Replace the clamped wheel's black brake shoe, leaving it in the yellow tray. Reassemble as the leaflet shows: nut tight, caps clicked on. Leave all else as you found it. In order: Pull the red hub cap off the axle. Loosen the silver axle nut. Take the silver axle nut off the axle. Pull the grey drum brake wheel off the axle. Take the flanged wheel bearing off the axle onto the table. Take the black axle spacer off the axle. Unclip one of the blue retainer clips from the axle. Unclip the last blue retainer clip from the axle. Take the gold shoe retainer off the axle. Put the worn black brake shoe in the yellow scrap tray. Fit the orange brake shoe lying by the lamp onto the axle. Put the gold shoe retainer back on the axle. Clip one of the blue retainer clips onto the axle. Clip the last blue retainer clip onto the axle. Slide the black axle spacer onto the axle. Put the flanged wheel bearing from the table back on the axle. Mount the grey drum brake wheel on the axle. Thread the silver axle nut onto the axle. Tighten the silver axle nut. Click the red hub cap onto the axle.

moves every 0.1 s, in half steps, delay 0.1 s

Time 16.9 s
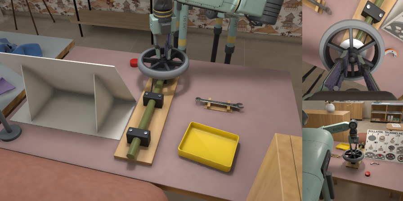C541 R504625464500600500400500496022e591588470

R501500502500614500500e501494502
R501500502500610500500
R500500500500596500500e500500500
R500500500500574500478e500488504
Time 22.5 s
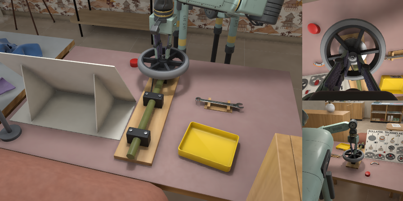C541 R504625464500600500581500441022e591587470

R500500500500612500500e498498501
R500500500500614500500e498506497
R500500500500614500500e499502498
R499500498500612500500e500500500
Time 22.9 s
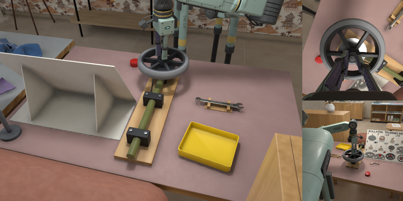C541 R504625464500600500521500402022e591588470

R500500500500610500500e501496502
R500500500500614500500
R500500500500614500500e500498500
R498502501500614500500e500500500
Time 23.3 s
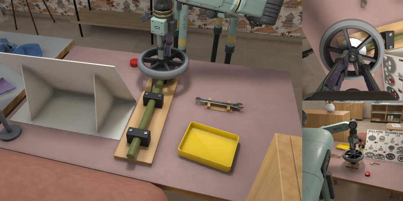C541 R504625464500600500434500425022e591588470

R500500500500612500500e502492503
R500500500500614500500e500502500
R500498500500610500500e500500500
R499500503500612500500e500502500
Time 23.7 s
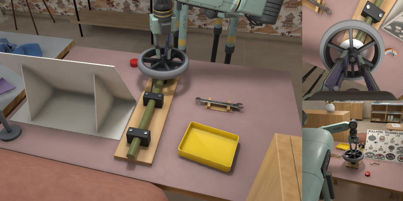C541 R504625464500600500401500487022e591587470

R500500500500612500500e501496502
R500500500500610500500e501496502
R500500500500596500500
R501500502500574500478
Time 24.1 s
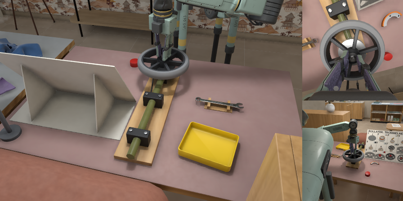C541 R504625465500600500427500568022e591588470

R500500500500542500500
hold
hold
hold
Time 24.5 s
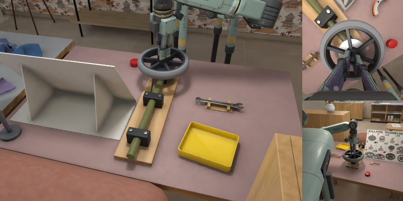C541 R504625465500600500441500581013e590590469

hold
hold
hold
R500500500500492500500
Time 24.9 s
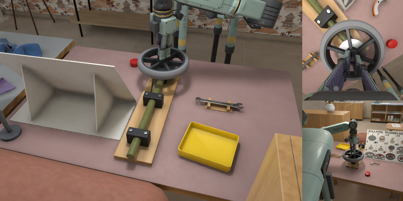C541 R504625465500600500441500581012e590590469

R500500500500454500500
R500500500500412500500
R500500500500392500500
R499500498500386500500
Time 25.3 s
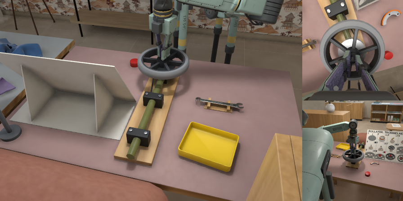C541 R504625465500600500408500540012e591585471

R499500498500386500500
R499500498500386500500e504470514
R499500498500388500500e503482508
R499500498500388500500e501496502
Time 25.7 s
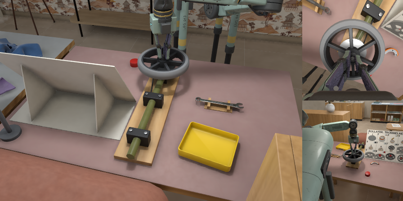C541 R504625464500600500405500468012e592580474

R499500498500386500500e498498501
R499500498498386501500e498508497
R499500498497388499500e498498501
R499500498500386500500e497500499
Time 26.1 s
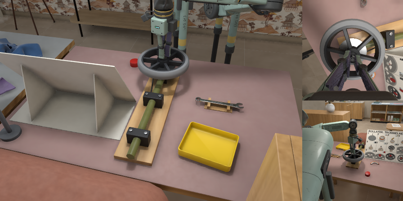C541 R504625465500600500459500409012e593579474

R498500497500386500500e499494503
R498500497500386500500e499502498
R498500497498386501500e502502499
R498500497498388501500e501506497
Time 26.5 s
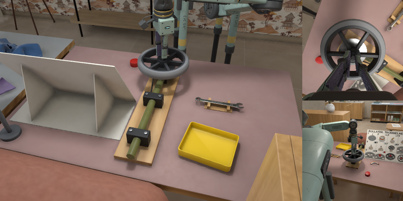C541 R504625465500600501549500413012e593579474

R498500497498386501500e501498502
R500500496497388499500e500500500
R500500496499386498500e498506497
R501500497500388500500e499502498
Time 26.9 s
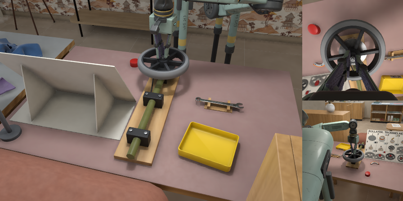C541 R504625465500600501595500468012e593579474

R501500497497386499500e500500500
R501500497497386499500e499496503
R501500497500386500500e501498502
R501500497500392500500e498496501
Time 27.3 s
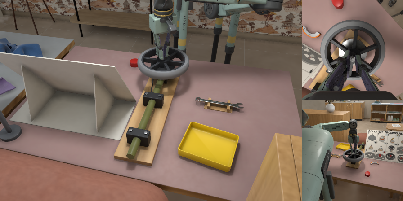C541 R504625465500600500587500549012e593579474

R501500497499408498500
R501500497499426498500
R501500497500456500500
hold
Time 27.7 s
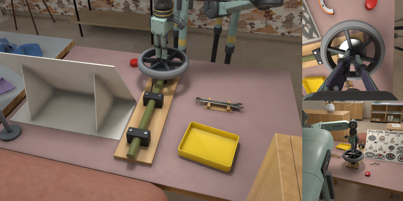C541 R504625465500600500541500591012e593575476

hold
hold
R501500497499502498510
hold
hold
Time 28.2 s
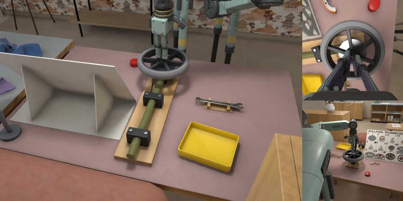C541 R504625465500600500540500592014e593575476

R500500500
hold
R500500500500500500500
R500500500500524500500
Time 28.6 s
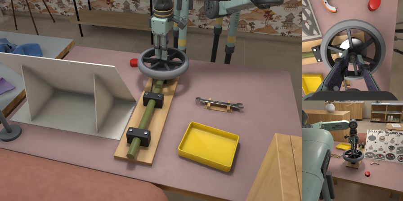C541 R504625464500600500540500592022e593575476

R500500500500568500500e498534482
R500500500500602500500
R500502500500612500500
R500500500500612500500
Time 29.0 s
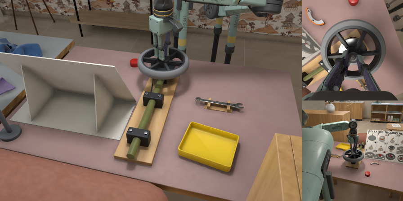C541 R504625464500600500581500558022e592580473

R500500500500612500500e491542482
R502500499500612500500e495520492
R500502500500612500500e498508497
R500500500500610500500e499492503
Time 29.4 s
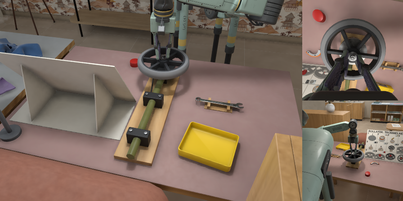C541 R504625464500600500595500469022e591588470

R500500500500610500500
R501500497500612500500e499504498
R499500498500614500500e500498500
R500500500500612500500e501494502
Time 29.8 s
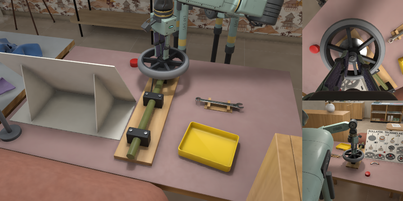C541 R504625464500600500541500409022e591588470

R498500501500610500500e501496502
R500500500500612500500e498498501
R500500500500614500500e500500500
R500500500500612500500e498508497
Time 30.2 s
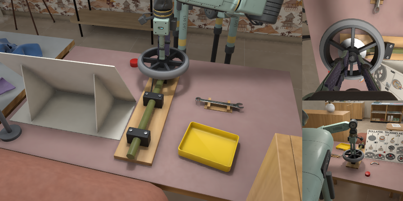C541 R504625464500600500471500404022e591587470

R498500501500612500500e500498500
R498500501500612500500e500500500
R500500500500612500500e502494503
R500500500500614500500
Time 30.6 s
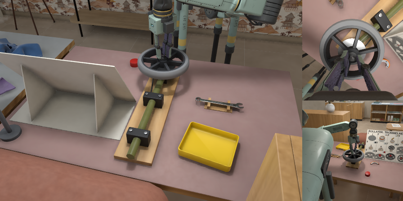C541 R504625464500600500410500456022e591587470

R500500500500614500500e502502499
R500500500500614500500e502502499
R501500502500614500500e502492503
R501500502500604500500e501496502
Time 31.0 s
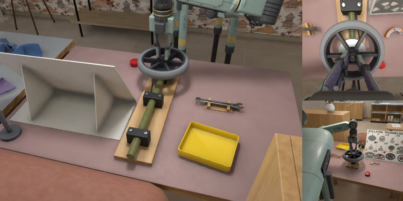C541 R504625464500600500408500538022e591588470

R500500500500584500500
R500500500500558500478
R500500500500526500500
R500500500500506500500
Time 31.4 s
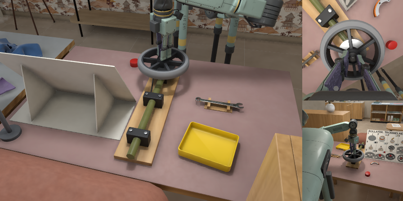C541 R504625464500600500440500580017e590589470

hold
hold
hold
hold
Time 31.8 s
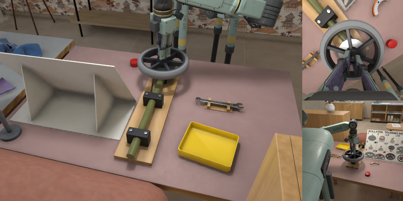C541 R504625465500600500441500580013e590589469

hold
hold
hold
R500500500500476500500
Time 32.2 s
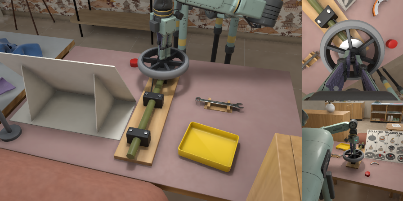C541 R504625465500600500441500580012e590589469

R499500498500432500500
R499500498500398500500
R499500498500390500500
R499500498500390500500e511456521
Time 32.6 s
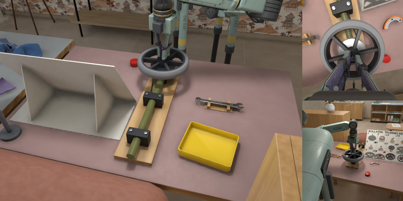C541 R504625465501600500404501530012e591583472

R499500498500388500500e506466517
R499500498498386501500e505484508
R499500498498388501500e502494503
R499500498500386500500e501498502
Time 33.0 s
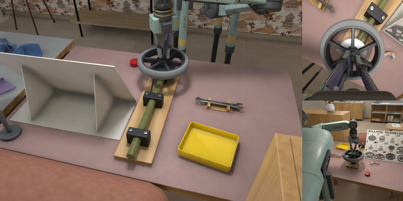C541 R504625465500600500413500450012e592578474

R499500498500384500500e500508496
R499500498498386501500e500500500
R499500498498388501500e500502500
R499500498500386500500e500500500
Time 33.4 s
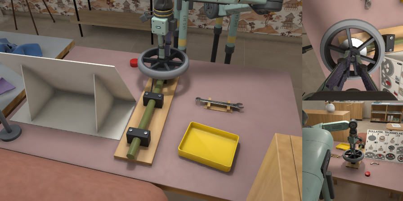C541 R504625465500600500479500402012e592579474

R499500498500386500500e500506496
R499500498498386501500e501496502
R499500498498386501500e500502500
R499500498498386501500e500494504
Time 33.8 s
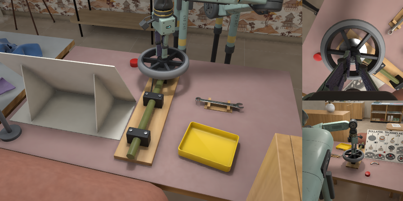C541 R504625465500600500558500419012e593579474

R501500497500386500500e500500500
R501500497500386500500e499504498
R501500497499386498500e499502498
R501500497499386498500e498498501
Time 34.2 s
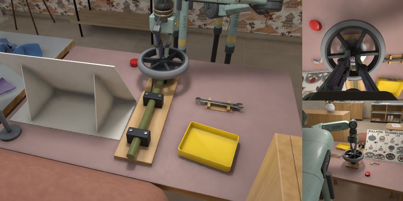C541 R504625465500600501598500478012e593579474

R501500497497388499500e500498500
R501500497497390499500e500508496
R501500497500386500500e500498500
R501500497500396500500
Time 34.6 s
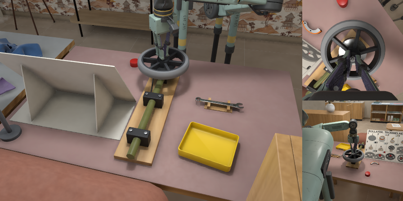C541 R504625465500600500582500557012e593579474

R501500497499414498500e500476512
R501500497499442498500e499494503
R501500497500472500500
hold
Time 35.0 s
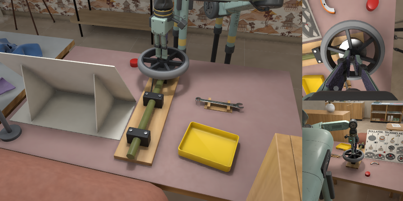C541 R504625465500600500541500591012e593576475

hold
R501500497499502498510
hold
hold
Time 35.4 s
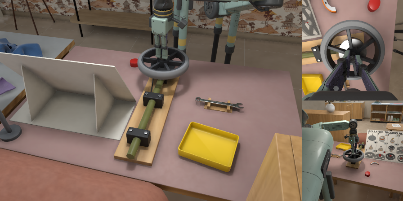C541 R504625464500600500540500592017e593576475

hold
R501500502500508500500
R501500502500546500500
R500500500501588502500
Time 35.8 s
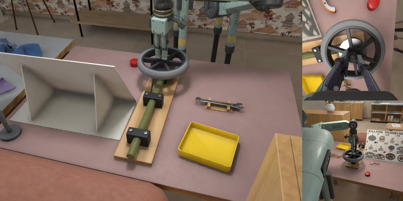C541 R504625465501600500545500589022e593576475

R500500500500610500500e493548478
R500500500500612500500
R500500500500614500500
R499500498500614500500e496512493
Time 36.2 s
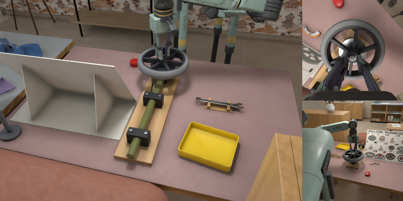C541 R504625464500600500595500531022e592585472

R500502500500614500500
R500500500500612500500e501494502
R499502498500612500500
R499500498500612500500e500500500
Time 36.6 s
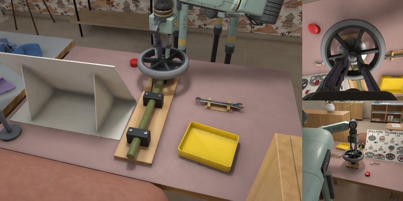C541 R504625464500600500581500442022e591587470

R500500500500612500500e500500500
R500498500498612501500e502492503
R500500500500612500500e501498502
R500500500500614500500e496506498
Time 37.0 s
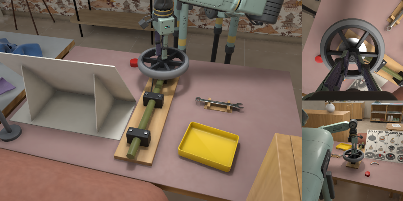C541 R504625464500600500512500401022e591587470

R500500500500612500500e500502500
R500500500500612500500e500500500
R500500500500614500500e501494502
R498500501500612500500e500500500
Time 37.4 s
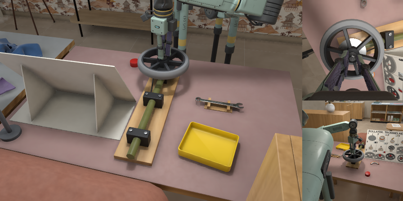C541 R504625464500600500434500425022e591587470

R498500501500610500500e501496502
R500500500500612500500
R500500500500612500500e500498500
R500502500500612500500e500500500
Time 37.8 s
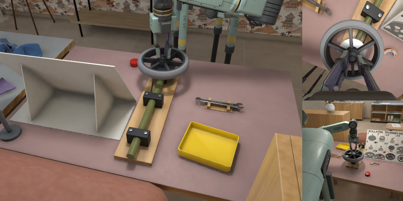C541 R504625464500600500401500487022e591588470

R500500500500612500500e502492503
R500500500500610500500e500502500
R500500500500594500500
R501500502500574500478e501494502
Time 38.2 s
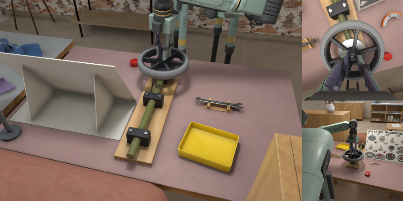C541 R504625464500600500427500568022e591589470

R500500500500542500500
R500498500500516500500e502484506
hold
hold
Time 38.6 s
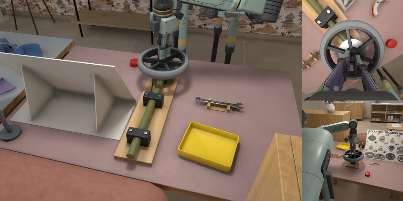C541 R504625465500600500441500581013e591586471

hold
hold
hold
R500500500500492500500
